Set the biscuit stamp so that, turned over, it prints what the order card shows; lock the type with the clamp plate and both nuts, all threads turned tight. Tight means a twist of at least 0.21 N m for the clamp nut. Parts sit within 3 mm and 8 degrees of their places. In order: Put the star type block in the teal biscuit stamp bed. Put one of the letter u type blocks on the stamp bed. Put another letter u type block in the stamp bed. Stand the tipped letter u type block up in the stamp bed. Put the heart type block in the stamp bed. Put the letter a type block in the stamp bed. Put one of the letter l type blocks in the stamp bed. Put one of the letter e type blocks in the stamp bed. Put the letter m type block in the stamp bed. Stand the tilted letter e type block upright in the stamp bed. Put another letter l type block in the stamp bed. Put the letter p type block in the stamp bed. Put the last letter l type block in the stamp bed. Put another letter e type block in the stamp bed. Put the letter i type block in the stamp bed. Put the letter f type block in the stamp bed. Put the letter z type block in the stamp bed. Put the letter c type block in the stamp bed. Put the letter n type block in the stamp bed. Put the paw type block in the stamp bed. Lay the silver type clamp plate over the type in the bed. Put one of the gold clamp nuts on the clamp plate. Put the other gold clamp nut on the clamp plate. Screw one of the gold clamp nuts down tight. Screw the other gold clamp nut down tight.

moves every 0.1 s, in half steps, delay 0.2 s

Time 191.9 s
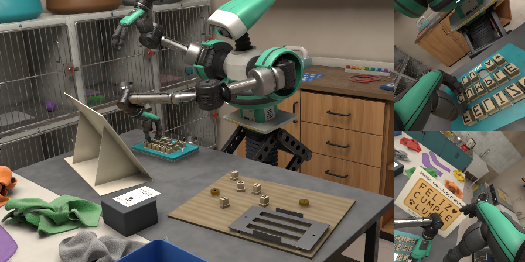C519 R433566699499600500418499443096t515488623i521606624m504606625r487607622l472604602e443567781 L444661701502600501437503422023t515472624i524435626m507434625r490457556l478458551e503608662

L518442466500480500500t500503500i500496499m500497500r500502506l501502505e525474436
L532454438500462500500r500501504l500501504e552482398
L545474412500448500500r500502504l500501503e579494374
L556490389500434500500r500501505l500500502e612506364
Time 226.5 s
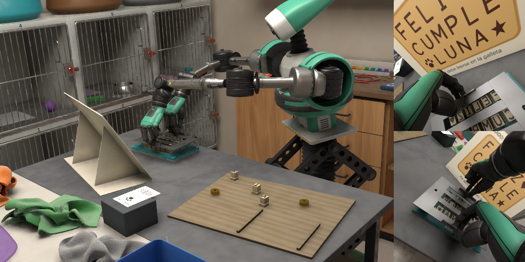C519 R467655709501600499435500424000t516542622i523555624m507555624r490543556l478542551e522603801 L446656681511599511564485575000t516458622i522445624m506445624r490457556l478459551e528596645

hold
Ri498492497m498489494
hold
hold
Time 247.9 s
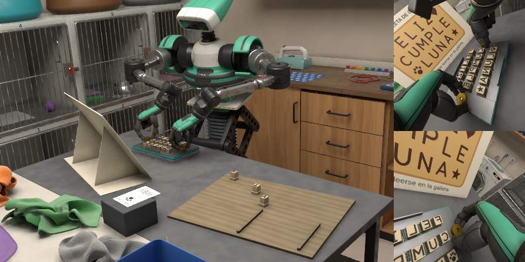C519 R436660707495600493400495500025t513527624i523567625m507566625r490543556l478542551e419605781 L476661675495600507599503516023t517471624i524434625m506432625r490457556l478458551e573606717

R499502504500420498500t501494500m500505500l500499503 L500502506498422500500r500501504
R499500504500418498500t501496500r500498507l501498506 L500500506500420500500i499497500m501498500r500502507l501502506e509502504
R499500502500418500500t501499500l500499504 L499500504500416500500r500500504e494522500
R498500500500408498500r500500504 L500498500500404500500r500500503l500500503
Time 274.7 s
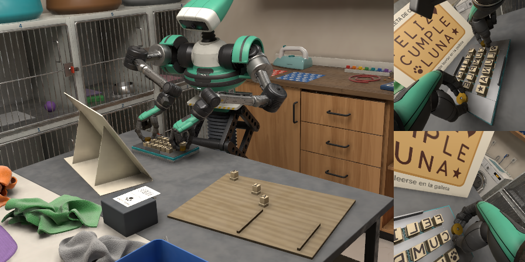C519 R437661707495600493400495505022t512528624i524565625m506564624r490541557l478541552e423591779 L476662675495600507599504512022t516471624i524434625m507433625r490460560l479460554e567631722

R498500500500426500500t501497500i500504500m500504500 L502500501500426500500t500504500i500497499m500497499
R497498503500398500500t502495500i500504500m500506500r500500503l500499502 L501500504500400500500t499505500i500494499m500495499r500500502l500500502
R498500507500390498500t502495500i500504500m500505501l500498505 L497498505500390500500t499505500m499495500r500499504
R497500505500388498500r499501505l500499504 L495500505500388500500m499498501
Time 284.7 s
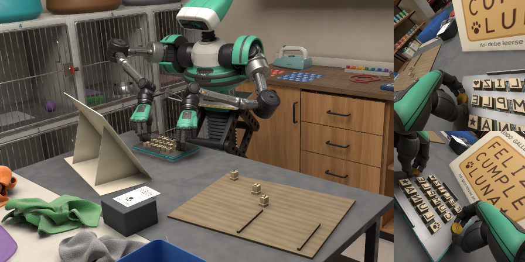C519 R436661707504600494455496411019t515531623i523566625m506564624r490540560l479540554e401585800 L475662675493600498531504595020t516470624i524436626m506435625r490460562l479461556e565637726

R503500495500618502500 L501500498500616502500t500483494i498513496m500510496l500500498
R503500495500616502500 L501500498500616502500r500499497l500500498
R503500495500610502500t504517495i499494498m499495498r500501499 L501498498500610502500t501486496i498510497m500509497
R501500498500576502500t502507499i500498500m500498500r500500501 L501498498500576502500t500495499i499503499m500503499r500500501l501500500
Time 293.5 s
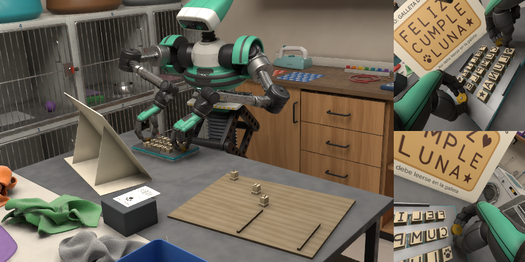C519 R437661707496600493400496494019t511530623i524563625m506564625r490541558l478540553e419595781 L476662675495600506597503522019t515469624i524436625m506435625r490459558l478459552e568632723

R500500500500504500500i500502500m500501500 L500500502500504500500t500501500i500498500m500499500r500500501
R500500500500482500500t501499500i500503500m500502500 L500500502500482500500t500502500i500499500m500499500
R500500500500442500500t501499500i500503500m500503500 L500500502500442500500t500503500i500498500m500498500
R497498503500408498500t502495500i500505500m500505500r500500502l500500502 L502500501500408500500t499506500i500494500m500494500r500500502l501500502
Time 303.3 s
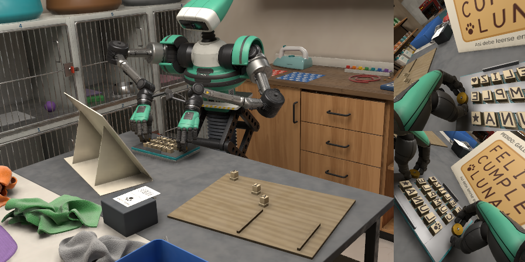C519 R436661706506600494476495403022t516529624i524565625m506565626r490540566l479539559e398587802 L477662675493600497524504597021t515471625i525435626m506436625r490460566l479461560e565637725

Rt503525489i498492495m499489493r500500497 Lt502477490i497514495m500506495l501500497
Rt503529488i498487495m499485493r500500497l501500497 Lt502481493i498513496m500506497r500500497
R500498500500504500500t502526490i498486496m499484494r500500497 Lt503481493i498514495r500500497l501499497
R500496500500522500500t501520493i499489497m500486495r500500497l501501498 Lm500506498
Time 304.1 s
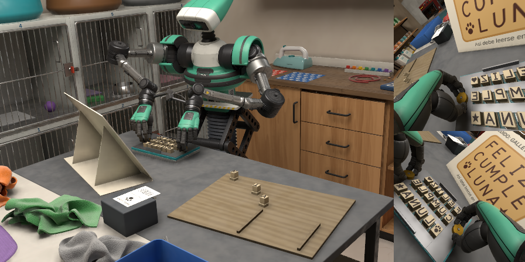C519 R437661706505600493459496409018t513531623i524562624m506566625r490540561l479540555e401587799 L477663675493600497524504597019t515469624i524435625m506436624r490460560l479460554e565637726

R499498502500544502500t509529488i497489496l500501498
R500498500500536500500l500501498
R500498500500530500500r499501499 Lt503480493r499499499l500499499
R499498502500522500500t511529487i497488495l500501499
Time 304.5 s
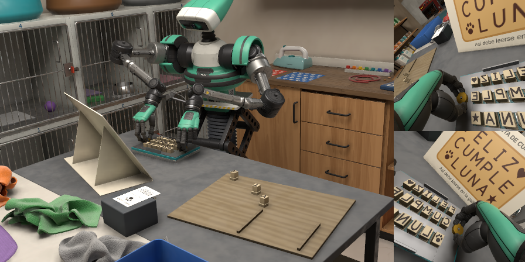C519 R437661705502600491433495426017t511532623i525562624m506566625r490541558l479541552e406587793 L477663675493600497524504597019t515469624i524435625m506436624r491459558l479460552e565637726

R499498502500514500500
Rt512529487r500501499 Lr500499499l500499499
hold
Rt513529487r500502499
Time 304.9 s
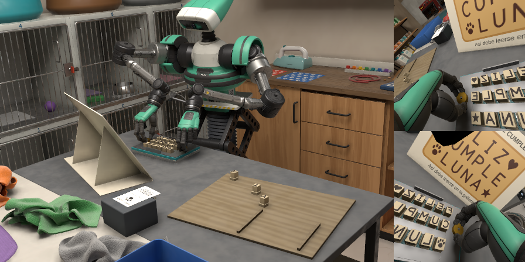C519 R437661705502600491424496435017t510532623i525562624m506566625r490541557l478542551e407587791 L477663675493600497524504597019t515469624i524435625m506436624r490459557l478459551e565637726

hold
hold
Rt513529487i496487495
hold
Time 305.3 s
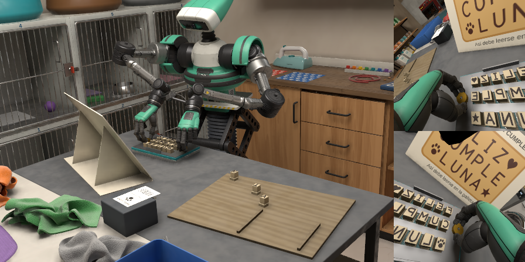C519 R437661705502600491424496435017t512532623i525562624m506566625r490543556l478542551e407587791 L477663675493600497524504597019t515469624i524435625m506436624r490458556l478458551e565637726

L499494502
hold
hold
R498500500500484500500 L500494502500520500500t504475490i497516494m499508497r500499499
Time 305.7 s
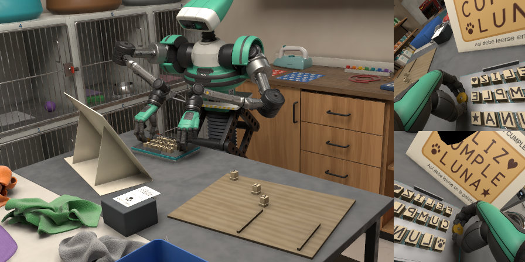C519 R437661705502600491424496435017t514532623i525562624m506566625r490543556l478542551e407587792 L477663675493600497524504597019t515469624i524435625m506436624r490458556l478458551e565637726

R499500502500470500500t512530487i496486495 L500494502500542500500t504478492i497515495m499506498e532484498
R499498502500474500500 L500494502500552502500t504475490i497517494m500507497
L498494500500550502500t503473488i497520493m500508496
L499496502500546502500t501471487i498521492m500508496
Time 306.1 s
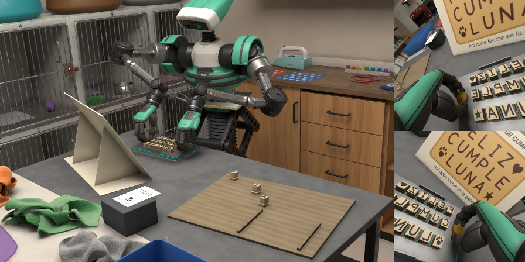C519 R437661706503600492434496425018t518531623i524563625m506565625r490543556l478542551e405587794 L477662675493600499544504590018t518469623i523434626m505437624r490457556l478458551e570635725

Rt506530487 L499494502500544500500
L497494503500538500500t498472488m501507497
L497494503500532502500t497473488
L497496503500522502500
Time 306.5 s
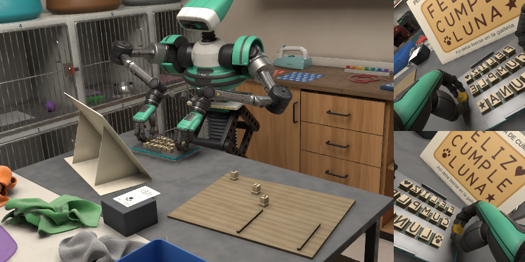C519 R437661706503600492435496424018t518531623i524563625m506565625r490543556l478542551e404587795 L477662675493600502568503573016t521468623i525435625m504438623r490457556l478458551e573633725

L497496505500514502500t495473488
hold
Lt493473488
Rt505530487m500483493
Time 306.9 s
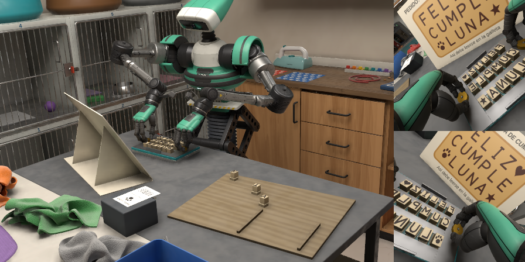C519 R437661705503600492435496424018t518531623i524563625m506565625r490543556l478542551e404587795 L477662675493600502575504566016t521468623i525435625m505438623r490457556l478458551e574633725

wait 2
Rt503516495i498492498m500491497 L497494505t496486495i498510497m501504499
R500498500500500500500t501500500i500499500m500499500 Lt501500500i500501500m500501500
R500498502500490500500t500499500i500501500m500501500 L495494505500488500500t500501500i500499500m500499500
R500498502500476500500t501499500i500502500m500501500 L495496505500470500500t500501500i500499500m500498500
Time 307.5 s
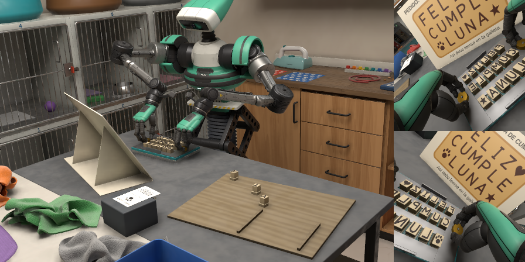C519 R437661705503600492435496424019t518531624i524563625m505565625r490543556l478542551e405587794 L477662675493600502575504566017t521468623i525434626m505438624r490457556l478458551e574633725

R499500502500456500500t501499499i500502499m500502499 L498498507502440500500t500501500i500498500m500498500
R499500502498442500500t500498500i500503500m500502499 L499502504502420500500t500502500i500497500m500498500
R499500502498444499500t499493500i500507500m501506499r500498503l501498502 L499502504500424500500t498508500i499494500m501493500r500501504l500501503
R498498500500458498500t498493501r500499503l501497503 L499502502500444500500t496507501m501491501r500501503
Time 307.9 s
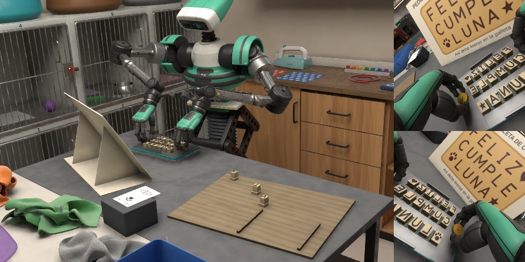C519 R437661706504600493452496412023t518529623i524565625m505568625r490543556l478542551e401587799 L477661676492600501555504584022t521471623i525432626m504435624r490457556l478458551e570635725

R498498500500478500500t498495501m501503501r500498506l500498505 L500502502500468500500t496505501i499497500m502493501r500502507l501502506
R500500500500492500500l500499504 Lt497502501m501499501r500501504l500501503
Rt499499500 L502500500t498501500m501501500
Rr500500502l501500502 Lr500500502l500500502
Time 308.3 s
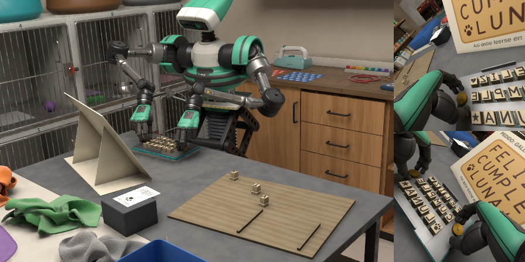C519 R436661706506600494476495403036t516522624i524572625m506573625r490541561l478539555e398587802 L476662676492600498524504597036t517478624i524427626m506426625r490459561l478460555e565637725

Rt499500500r500500502 Lt499500500
Rt499500500r500500502l500500502 Lr500500502
R500498500r500500502l500500502 Lr500500502l501500502
L502502500
hold
Rr500499501 Lr500501501
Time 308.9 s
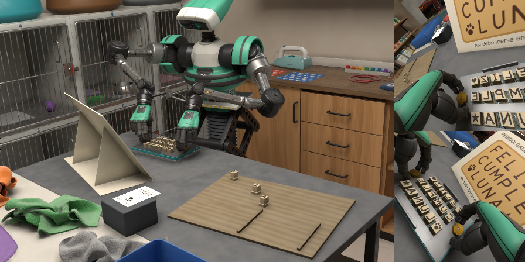C519 R436661706506600494476495403036t515521624i524572625m506573626r490541565l478539559e398587802 L476662676492600498524504597036t515479625i524427626m506428625r490459565l479460559e565637725

hold
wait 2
R500500502t500503500i499499501m500496500 Lt500497500i499504500m500502500
Rt500508500i499493501m500491500 Lt500491500i499510500m500508500
Rt500512500i500489500m500487500 Lt500488500i500513500m500511500
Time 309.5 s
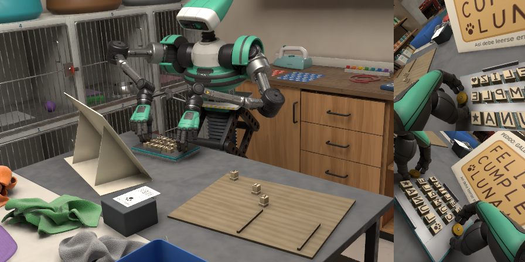C519 R437661706506600494476495403035t515522624i524572625m506572626r490540566l478539559e398587802 L477662676492600498524504597035t515478625i524428626m506428625r490460566l479460559e565637725

Rt500506500i500493500m500498500 Lt500490500i500507500m500511500
Rt501506498i500498498m500497497r500500499l500500499 Lt500500499m500501500
Rt502518493i498494497m499491495r500500497l501501498 Lt501487496i498509497m499504498r500499499l500500499
R500500500500504500500t502521492i498491497m499488495l501500497 Lt502475491i498514495m499510495r500500497l500500497
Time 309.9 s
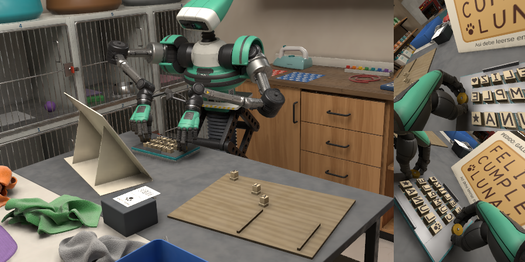C519 R436661706506600494476495403022t515529625i524565626m507567626r490540566l478539559e398587802 L477662675492600498524504597021t515472625i524435627m507436626r490460566l479460559e565637725

R502498500500522500500r500500497l501501497 Lt504468487i497518493m499514493
R500498500500540502500t501520493i499489497m500487495r500500497 Lt505467486i497519493m500514493r500500497
R500498500500550502500t501520493r500500497l501500498e524492471 Lt504475490i497516494m500511495r500500497l501499498
R500498500500550500500r500500497l500500498 Lt504478492i498515495m500509496r500500497l501499498
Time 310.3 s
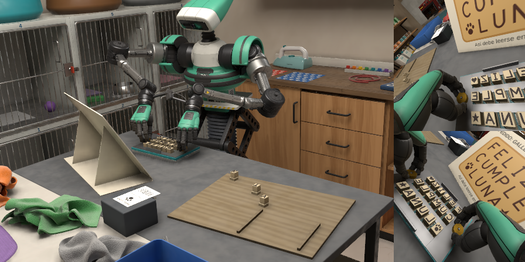C519 R437661706505600493463496407018t516532623i523564625m506566625r490540562l479540556e400587800 L477662675492600498524504597018t514469624i524436626m506437625r490460563l479460557e565637726

R500498502500546500500t503524491i498490497m499484494l500500498 Lr500500497l501499498
R499498502500542500500t505527489i498489496m498482492r500501497l500500498 Lt504479492r500500497l500500498
R499498502500536502500t507530487i498488496m498480491l500501498
R497498503502532501500t509530487i498489496 Li497514495r500499497l500500498
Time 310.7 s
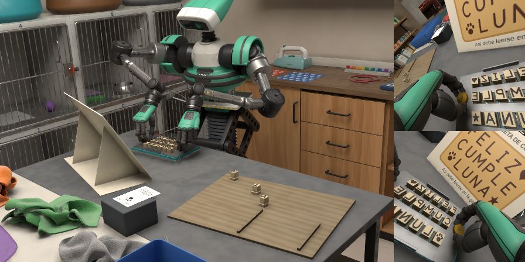C519 R437661705503600492436496424017t511532623i524561624m507567626r490540559l479540553e405587794 L477662675492600498524504597018t515469624i525436626m506437625r491460560l479459554e565637725

R497498503502522501500r500501498l500501499
R495498505500514500500m499479490l500501499
R495498505500508500500 Lt504477492i497515495r499499499l500499499
Rt511530487r499502499
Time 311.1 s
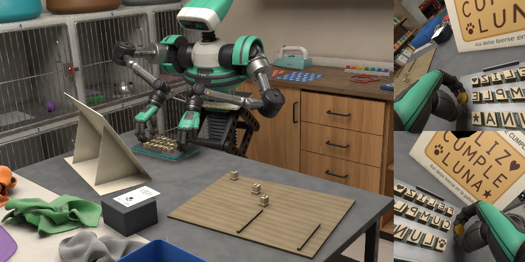C519 R437661705501600492425496434017t510532623i524560624m507567626r490541557l478541552e408587791 L477663675492600498524504597018t515470624i525436626m506437624r491459557l479459552e565637725

hold
Lt505477492r500498499
Rt512530487m497478490
hold
L499496502t505475491i497516495m499510496
Rt512530486 Lt505472489i497517494m499511495
L497496505t506469487i496519493m499513494
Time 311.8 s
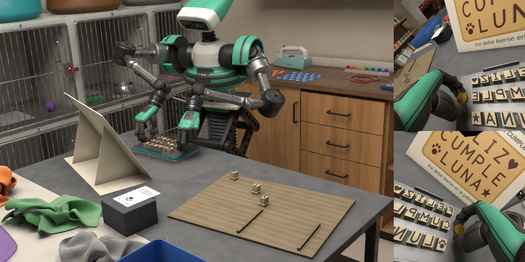C519 R437661705501600492424496436017t512532623i524560624m509567626r490543556l478542551e408587791 L477662675492600498524504597018t515470624i525436626m506437624r490457556l478458551e565637725

Lt506467486i496520492
hold
Lt507468486m500514494
L499496502
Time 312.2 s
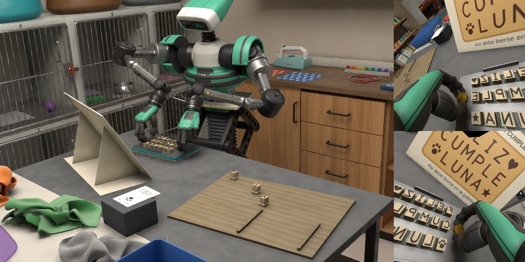C519 R437661705501600492424496436017t514532623i524561624m509567626r490543556l478542551e408587791 L477662675492600498524504597018t514469624i524436626m505437624r490457556l478458551e565637725

R495498505500492500500t511530486 L499496502500510498500t507470487m500513494e510490498
R495500505500476500500 L500496502500530500500
R495500505500472500500 L500496502500546500500
R497498505500482500500 L499496502498550500500t504477492i498516495m501508497l500500499
L497496503498548500500t502479492i498517494m501507497
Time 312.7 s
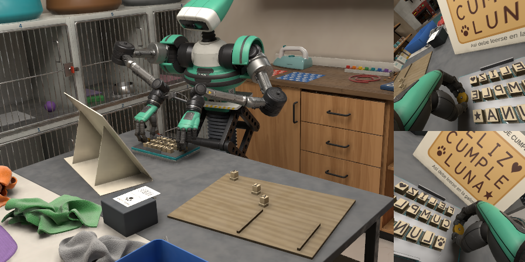C519 R437661705502600492432495427017t517532623i524561624m508567626r490543556l478542551e405587793 L477662675493600499540504591017t517469624i523435626m505438624r490457556l478458551e569635725

L497496505500546502500t500475491i498519494m501507497
L495496505500542502500t498473489i498521493m500508496
L495494505500536500500t497471488i498522492m500509496
L494494508500528500500m500508496
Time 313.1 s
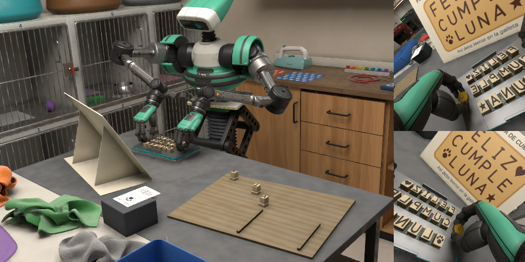C519 R437661705502600492435495424017t518532623i524562624m508566626r490543556l478542551e405587794 L477663675493600501566504575017t521469624i523434626m506440624r490457556l478458550e573633725

L495494505500518502500t495473489
L495494505500510502500
Rt506529487 Lt494474489
Lt493475489m501507496
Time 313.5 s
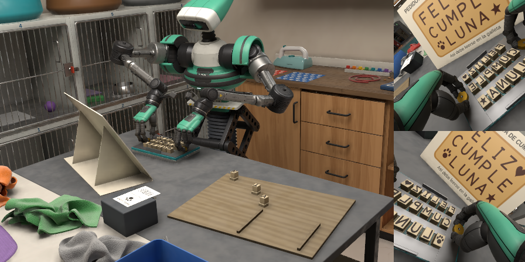C519 R437661705502600492435495424017t518532623i524562624m508566626r490543556l478542551e405587794 L477663675493600503575504566016t522468624i526435626m505440624r490457556l478458550e574633725

hold
Lt492475490i495520493m501507497
Rt504523491i498492497m498483493 Lt496482494i496515495m501505498
Rt501508498i499497499m499494498 Lt498493498i499505498m500502499
R499498502500500500500t500499500i500501500m500501500 L496492507500500500500t501500500i501500500m500499500
R497498503500490500500t500499500i500501500m500501500 L496492507500488500500t500501500i501499500
R497498503500476498500t501499500i500502500m500502500 L496494507498470500500t500502500i500499500m500498500
R497498503500456498500t501499500i500502500m500502500 L496498507500442500500t500502500i500498500m500499500
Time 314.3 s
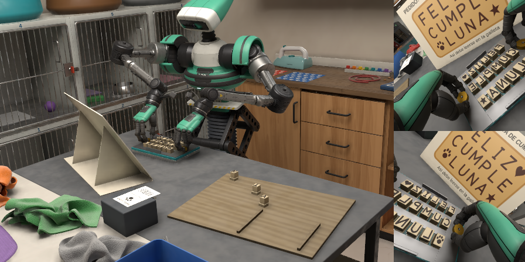C519 R437661705502600492435496424020t517530624i524563625m508568626r490543556l478542551e404587795 L477662675493600503575503566019t522469624i526433626m505438625r490457556l478458550e574633725

R499500502500442500500t500494500i500506500m500505500r500499501l500499501 L496500507500422500500t499505500i500494500m500495500r500501501l500501501
R499500502498444500500t498491500i499508500m499504499r500499502l500500503 L497500505500424500500t496507500i499494499m501492499r500501502l500501503
R499498502498458499500t497492500r500498506l500499503 L499500502500442500500t495506500i498496499m502491499r500502506l501502506
R500498500500478498500t498496501i499503501r500499504l501497504 L500500500500468500500i498499499m502494500r500501504l500500504
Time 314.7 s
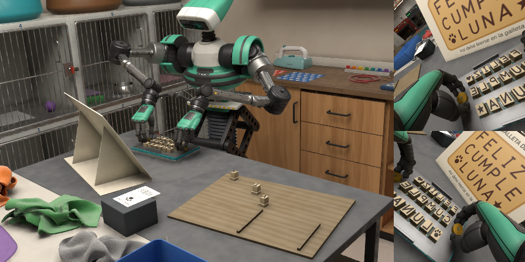C519 R436661706504600494462496408028t518527624i524568625m508571626r490542556l478541552e399587801 L476662676492600499542504591027t521473624i526429626m505433625r490457556l478459551e568636725

Rm499500500r501497504l501498505 Lt497502500m501499501r500501507l500501502
R502500500500498500500r500498503l500500503 Li500501500r500501505l500500502
Rr500499503l500501503
Rt499501500l501500502 Ll500500503
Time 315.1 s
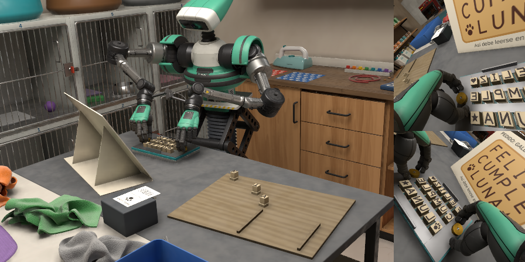C519 R436661706506600494475496403037t516521625i523573626m507573625r490540562l478539557e398587802 L476662676492600498524504597036t516478624i524427625m507426625r490459563l478460556e565637725

Rl501500501 Lr500500501l501500502
Rr500501501l501500501
Rr500501501 L501500498l501500501
Rr500501501 Le503494495
Rt500500499r500500501
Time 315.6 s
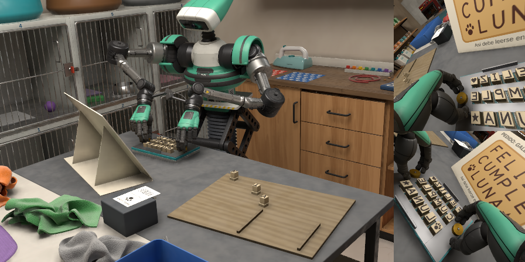C519 R436661706506600494476496403037t515521625i523572626m506573625r490540565l479540559e398587802 L477662676493600498524504597036t516478624i524428625m507427625r490460566l479460559e565637725

Rr500500501
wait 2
Rt500500501 L500502502
R500498500t500501501i500496500m500498501 Lt499498500i500502500m500503500
Rt500507500i500490499m500492500 Lt499493500i500508500m500508500
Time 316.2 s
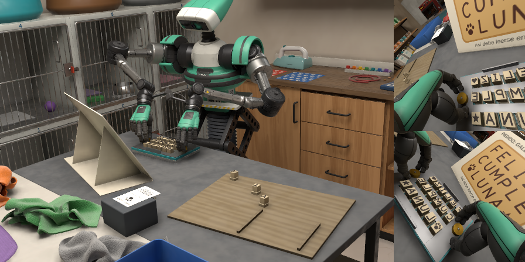C519 R436661706506600494476495403037t515521624i523572626m506573625r490540566l479539560e398588802 L477662675493600498524504597036t516478624i524428625m507427625r490460566l479460559e566636725

Rt500512500i500487500m500488500 Lt500489500i500512500m500512500
Rt500512500i500494500m500489500 Lt500489500i500511500m500511500
Rt500501500i500499500m500500499 Lt500499499i499501499m500501499
Rt501511496i499494497m500495497r500500498l500500499 Lt502486495i498505497m499505496r500500498l500500498
